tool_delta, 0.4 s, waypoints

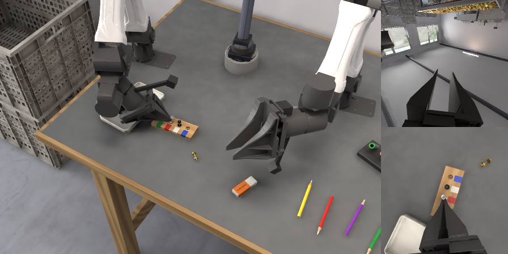R -87 873 813, 47 88 -3, 0 -3 -100, 1. L 68 716 571, -93 -14 -33, 36 -21 -91, 30. Camera 902, -2 75 67, 100 3 0

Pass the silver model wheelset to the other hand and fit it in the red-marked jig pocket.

R499499503500501501499 L500500500500500500499
